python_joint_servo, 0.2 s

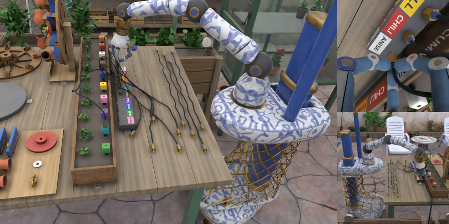R joints 39 56 12 53 -5 65 -39, 607 -345 75, 15 1 -99, 98 13 15, 7, tips 0 -12 133, 10 6 131, -10 6 132. Torso joints 493. Base. Camera 703 930 805, -22 -74 -63, -97 22 9
arm.servo_j([0.689, 0.982, 0.209, 0.920, -0.092, 1.133, -0.679])
arm.gripper.move(0.007)
arm.move_thumb(0.000, -0.012, 0.133)
arm.move_index(0.010, 0.006, 0.131)
arm.move_middle(-0.010, 0.006, 0.132)
torso.move(0.493)
base.move(0.000, 0.000, 0.000)

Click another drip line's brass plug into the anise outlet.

arm.servo_j([0.678, 0.998, 0.197, 0.902, -0.096, 1.143, -0.655])
arm.gripper.move(0.000)
arm.move_thumb(0.000, -0.004, 0.127)
arm.move_index(0.000, 0.000, 0.124)
arm.move_middle(0.000, 0.000, 0.125)
